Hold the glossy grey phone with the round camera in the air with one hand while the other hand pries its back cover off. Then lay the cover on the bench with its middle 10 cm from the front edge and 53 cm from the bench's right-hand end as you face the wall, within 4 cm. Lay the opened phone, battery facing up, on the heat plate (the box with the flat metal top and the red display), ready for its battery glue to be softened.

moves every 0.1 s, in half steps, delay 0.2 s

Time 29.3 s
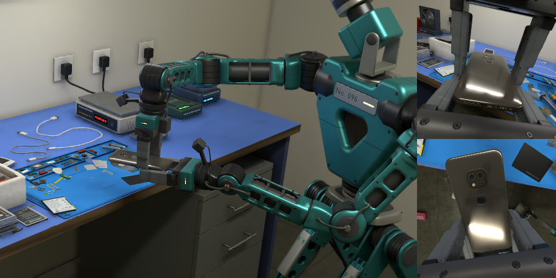C521 R480670653500600501531499595072e512627718 L479675653405508531531500595076e601684618

R501458502
R505448516499498498500
R511450531502496499500e500472529
R508468523e500480522
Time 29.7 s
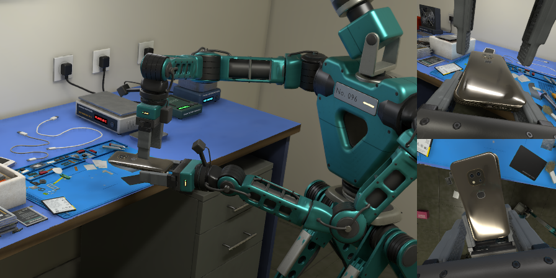C521 R481662654500600501530499595071e511623719 L479676653405509531531499595076e602684618

R503492508e500494507
Re498502501
hold
hold
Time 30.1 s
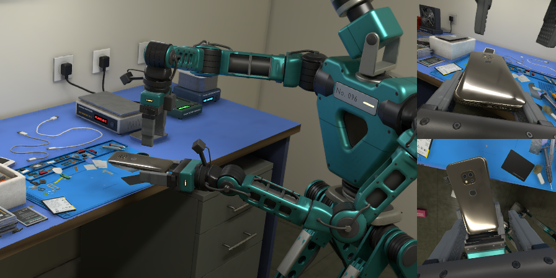C521 R482658657500600501529499596071e511621721 L479676653405509531531500595076e602684618

R500500500500500500510 L500500500
hold
hold
hold
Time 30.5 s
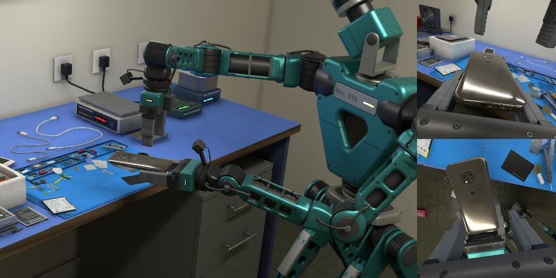C521 R482658657500600501529499596079e511621721 L479676653405509531531500595076e602684618

R499506498
R496520493
R491536489500502500500
R486552485
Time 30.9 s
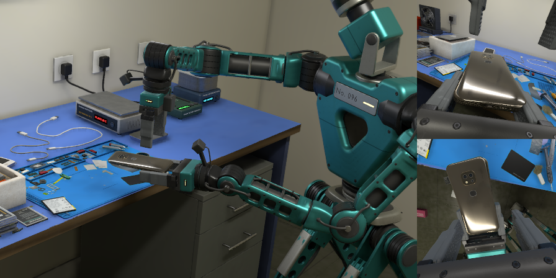C521 R481660656500600501529499596081e511621721 L479676653405509531531500595076e602684618

R486556485500502500500
R491546489
R494528494
R496512498
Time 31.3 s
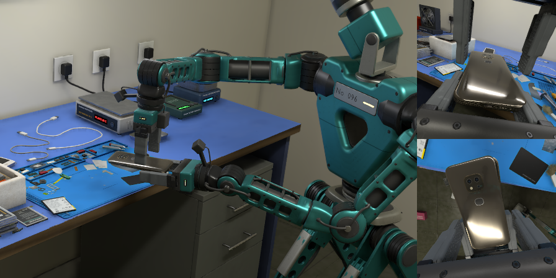C521 R478671654500600502531498595081e512626718 L479676653405509531531500595076e602684618

hold
R502500499
hold
R498500501
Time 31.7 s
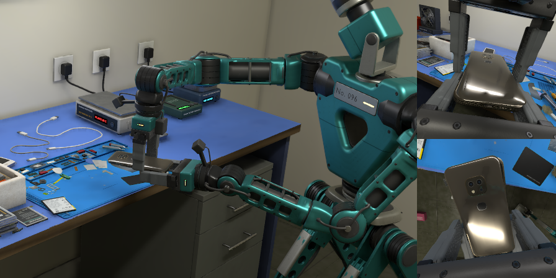C521 R478672653500600501531499595081e512627717 L479676653405509531531500595076e602684618

R497500502
R496500501
hold
hold
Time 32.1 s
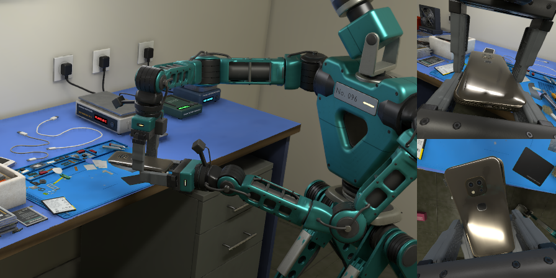C521 R477673653500600501531499595081e512627717 L479676653405509531531500595076e602684618

hold
R500500500500500500490
hold
hold
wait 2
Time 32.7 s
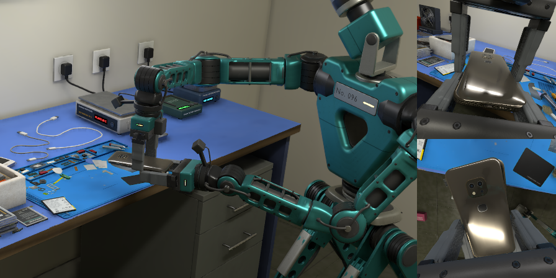C521 R477673653500600501531499595073e512627717 L479676653405509531531500595076e602684618

hold
R500492500500500500496
R500486500500500500509
R500480500
R500478500
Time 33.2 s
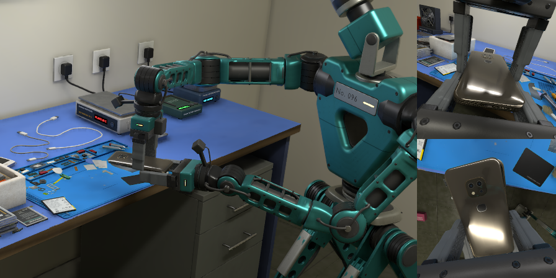C521 R477672653500600501531499595072e512626717 L479676653405509531531500595076e601684618

R500476500
R499470503
R504454514500498500500
R512446533499496498500
